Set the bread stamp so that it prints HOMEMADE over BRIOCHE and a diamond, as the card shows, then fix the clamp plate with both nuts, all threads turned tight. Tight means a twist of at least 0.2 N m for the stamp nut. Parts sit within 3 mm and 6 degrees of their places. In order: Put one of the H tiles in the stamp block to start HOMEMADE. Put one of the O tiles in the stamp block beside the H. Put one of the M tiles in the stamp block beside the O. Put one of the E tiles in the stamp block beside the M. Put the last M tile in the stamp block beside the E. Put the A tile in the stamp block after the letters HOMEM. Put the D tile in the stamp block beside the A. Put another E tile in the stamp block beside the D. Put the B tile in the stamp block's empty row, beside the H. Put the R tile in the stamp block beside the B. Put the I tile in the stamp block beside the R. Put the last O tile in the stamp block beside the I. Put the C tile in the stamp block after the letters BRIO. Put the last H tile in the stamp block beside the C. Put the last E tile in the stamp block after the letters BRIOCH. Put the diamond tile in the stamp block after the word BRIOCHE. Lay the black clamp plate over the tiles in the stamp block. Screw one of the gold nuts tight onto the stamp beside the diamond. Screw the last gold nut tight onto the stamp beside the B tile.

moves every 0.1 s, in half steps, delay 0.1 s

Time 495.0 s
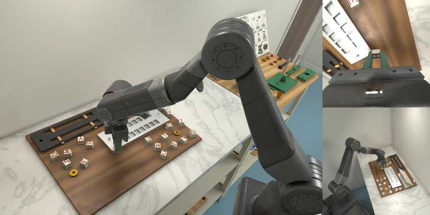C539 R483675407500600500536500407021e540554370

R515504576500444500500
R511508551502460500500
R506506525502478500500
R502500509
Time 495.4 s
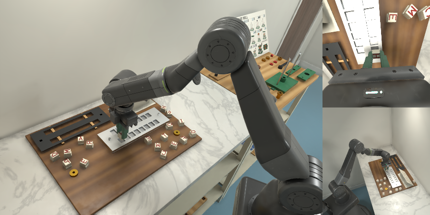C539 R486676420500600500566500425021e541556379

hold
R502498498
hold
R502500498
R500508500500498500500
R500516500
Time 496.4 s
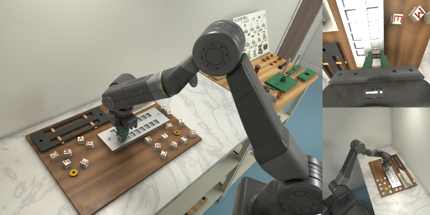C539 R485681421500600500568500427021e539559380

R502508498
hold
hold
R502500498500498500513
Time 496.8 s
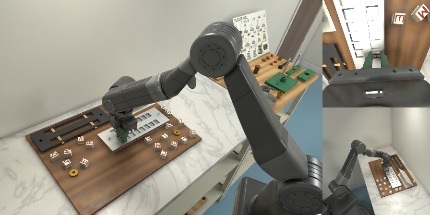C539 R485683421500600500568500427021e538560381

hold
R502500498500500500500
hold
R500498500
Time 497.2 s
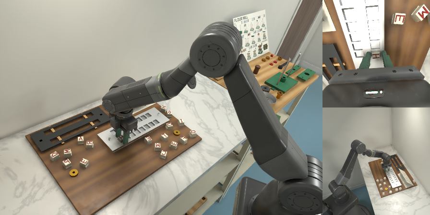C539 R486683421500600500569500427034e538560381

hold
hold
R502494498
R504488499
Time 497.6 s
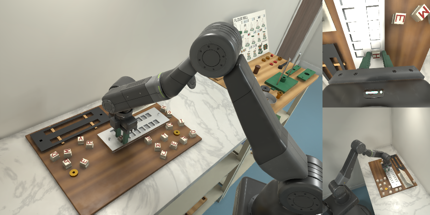C539 R485683421500600500569500427034e538560381

R510478502500506500500
R521470506500516500500
R550474513500538500500
R580484519500558500500
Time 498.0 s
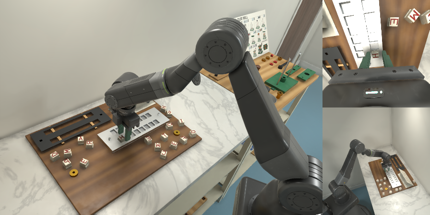C539 R489678422500600500562500421034e541557380

R601492525500572500500
R609496528500580500500
R612498531500582500500
R613498529500582500500
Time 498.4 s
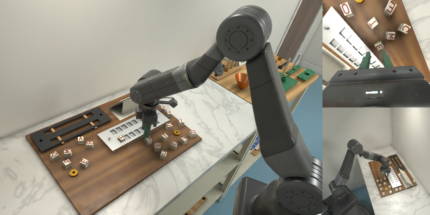C539 R510677428500600500511500401034e551550383

R613498529500582498500
R611498528500584498500
R613500529500584498500
R611502528500582500500
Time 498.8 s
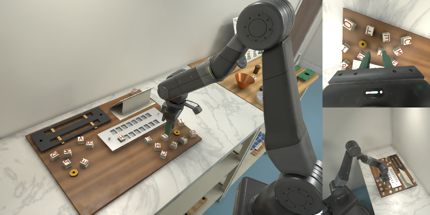C539 R534677434500600500451500413034e563544388

R603506525500576500500
R592508521500566498500
R563506514500544498500
R533504508500524498500
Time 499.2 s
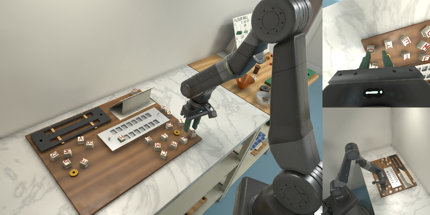C539 R555679440500600499413499450034e573542393

R514502503502510498500
hold
hold
hold
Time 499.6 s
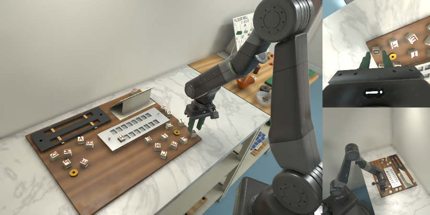C539 R558679440500600500410500456034e574542395

R500508498500502500500
R501520496500504500500
R501526496
R500524498500500500466
R500514498
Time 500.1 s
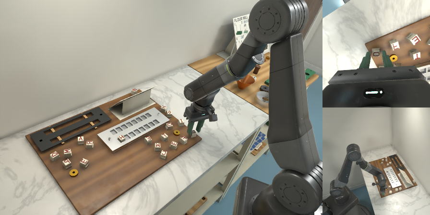C539 R558683440500600500409500458034e572544397

R500504498
hold
hold
hold
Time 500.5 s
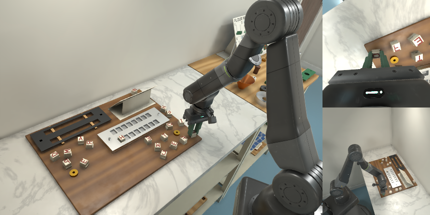C539 R558685440500600500410500457021e571545398

hold
R500490498500502500500
R494480497500504500500
R475462493500514500500
R452450487500526500500
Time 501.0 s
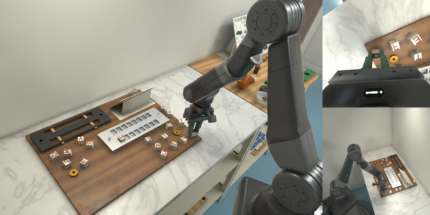C539 R557683440500600500409500459021e572544397

R422454480500542500500
R401470474500554500500
R389486474500558500500
R387496473500560502500
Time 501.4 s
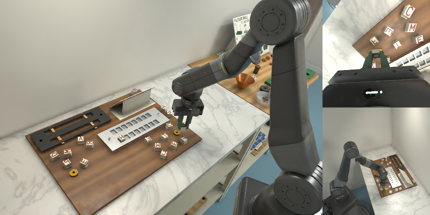C539 R542674437501600500401501487021e569542389

R387500473500562502500
R387500473500562502500
R387502473500562502500
R391502474500560500500
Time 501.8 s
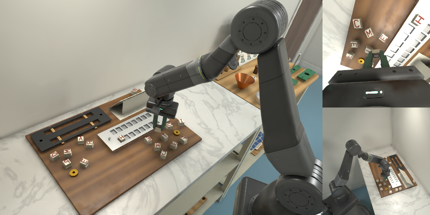C539 R517674431501600500405501532021e557546385

R399506475500556500500
R411508478502550502500
R438508485502534502500
R467504492500518502500
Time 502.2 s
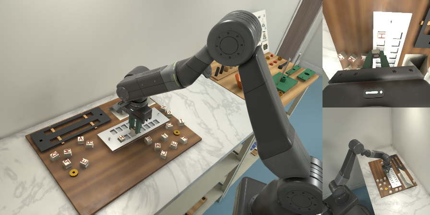C539 R495676426501600500426501568021e546554382

R488500498500508502500
hold
hold
R502508498
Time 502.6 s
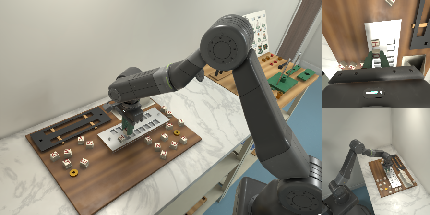C539 R490676426500600500432500574021e543555382

R502518498
R502522498
R502520500
R502520498
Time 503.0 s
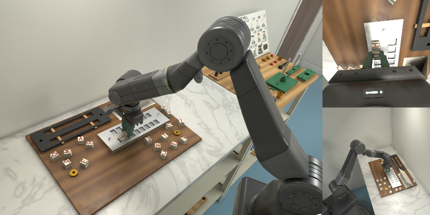C539 R490679426500600500432500574021e542557382

R502518498
hold
hold
R502500500500500500510
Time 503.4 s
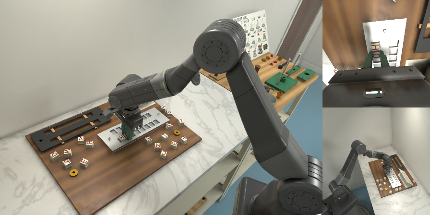C539 R490683426500600500432500574021e540559383

R502500500500500500509
hold
hold
R500496498
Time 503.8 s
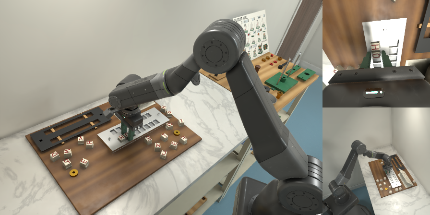C539 R490683426500600500432500574030e540559383

R500492498
R500484498
R493470495500494500500
R480460488500486500500
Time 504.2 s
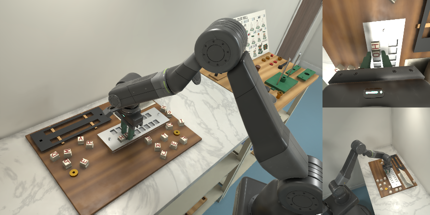C539 R490681426500600500432500573030e541558383

R450466473500466500500
R418478459500448500500
R398490449500434500500
R388498445500428500500
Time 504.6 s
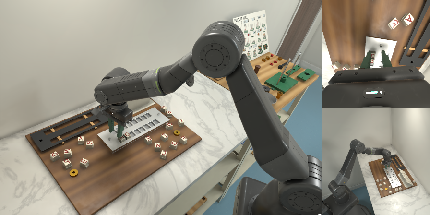C539 R476675419500600500414500550030e538559379

R386502443500426500500
R386506443500426500500
R396514446500430502500
R409520453500440502500
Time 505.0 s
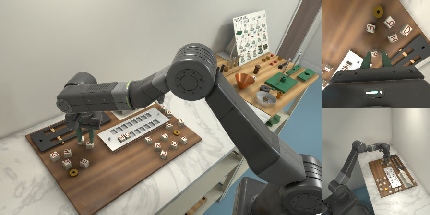C539 R452676407501600500400501497030e526571372

R439518468500460502500
R468510484500478502500
R489502496500490502500
hold
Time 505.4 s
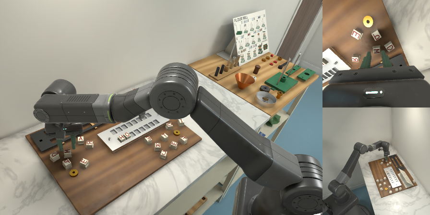C539 R440679401500600500404500471030e518582368

hold
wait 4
R504498501
hold
R502498500
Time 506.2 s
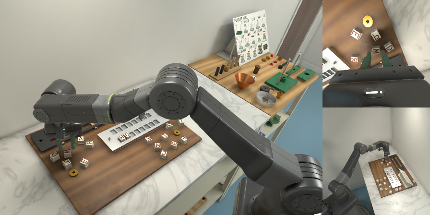C539 R440679401500600500405500470030e518582368

hold
R502500500500500500496
R503502496
R501508492
R501514492
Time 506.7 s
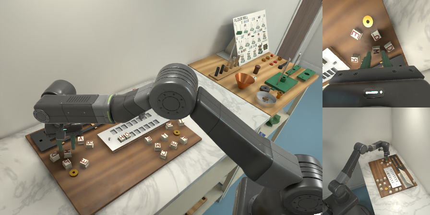C539 R440680401500600500404500470030e518583368

R502520498
R502520500
R502516500500500500474
R502508500
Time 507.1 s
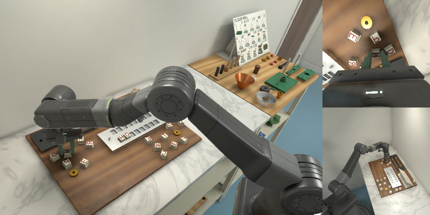C539 R440684400500600500404500470021e517584368

hold
hold
R504504501500498500500
R509498504500492500500
R519488508500484500500
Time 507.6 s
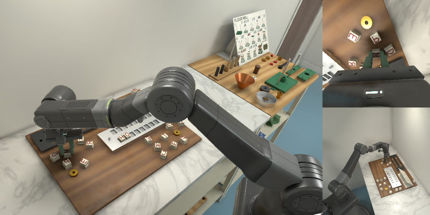C539 R440684400500600500405500470021e517585368

R541462522500462500500
R561438534500438500500
R578440541498422500500
R583456544498414500500
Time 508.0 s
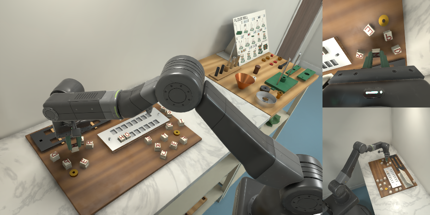C539 R447677405500600500417500445021e522575370

R585476546500410500500
R587490546502410498500
R587498546500410498500
R585498546500410500500
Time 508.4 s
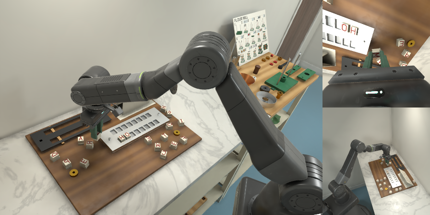C539 R466672414500600500468500405021e533563375

R585502546500412500500
R585506544500412500500
R580514541500416500500
R571520535500426500500
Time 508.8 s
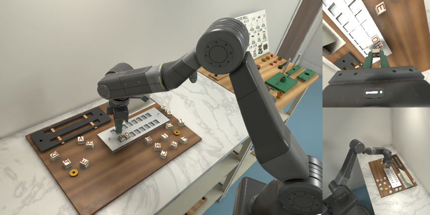C539 R484672424500600499533500406021e542556381

R549518523502450498500
R526510513502474500500
R511502504500490500500
hold
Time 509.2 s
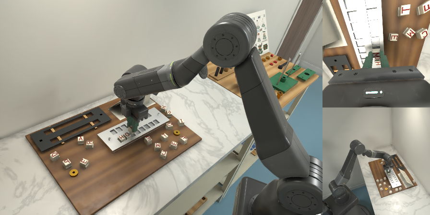C539 R495676430500600500567500425021e545555384

R500498498
hold
hold
hold
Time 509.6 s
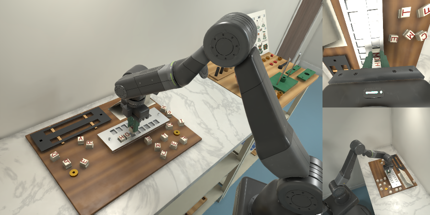C539 R495676430500600500567500426021e545555385

R500500498
R501500496
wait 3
R500506500500498500500
R498516500
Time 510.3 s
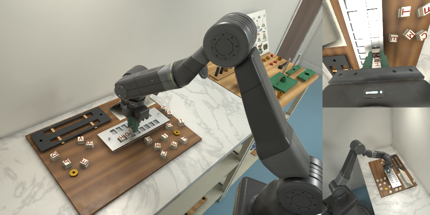C539 R495676430500600500567500426021e545555384

R498520498
R500520498
R502516498
R500520498
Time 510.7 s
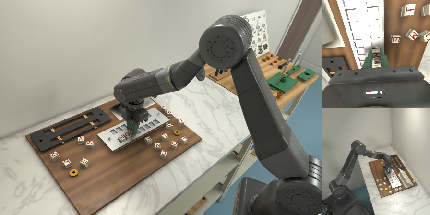C539 R494680430500600500568500427021e543557385

hold
hold
hold
R500498498500500500500
hold
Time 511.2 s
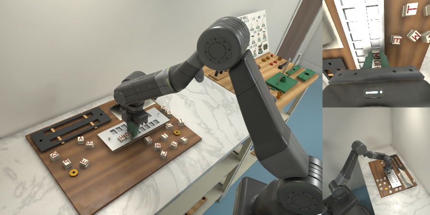C539 R495682430501600500568499427021e542558386

hold
hold
R502498498
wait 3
R500498498500500500513
hold
hold
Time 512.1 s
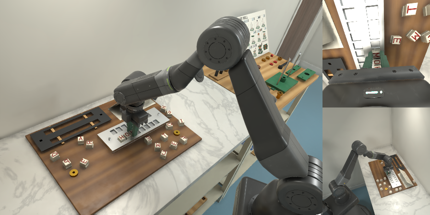C539 R495682430501600500568499427021e542558386

hold
hold
R500494498
R495488493500498502500
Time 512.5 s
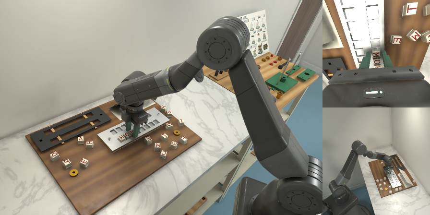C539 R494682430501600500568499427034e542558386

R482472478500492502500
R464462461502488500500
R446468441502482500500
R432482427500476500500
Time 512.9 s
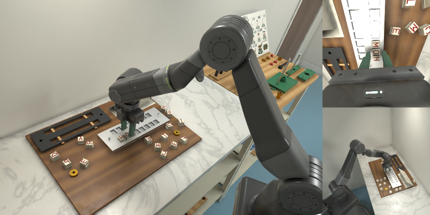C539 R489676424500600500573500431034e543556382

R425492421500474500500
R425498419500474500500
R425502419498472500500
R427508422498474500500
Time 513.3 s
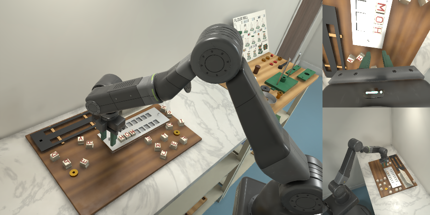C539 R472675407500600500585500447034e537558372

R432514427500476502500
R441520434500478502500
R461516456500486500500
R482508478500494500500
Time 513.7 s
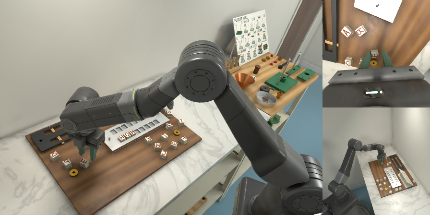C539 R458678392501600500593500462034e528565364

R495502493500498502500
hold
hold
hold
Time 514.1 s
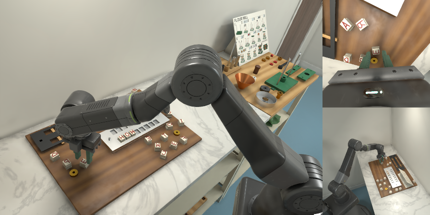C539 R457679391500600500593500464034e527567362

hold
hold
R502498502
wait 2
R502500500
R502508500
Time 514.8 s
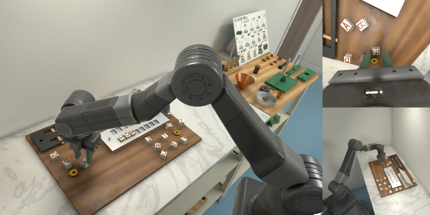C539 R457679391500600500593500464034e527567363

R502518500
R502526500
R504526501500500500466
R504514501
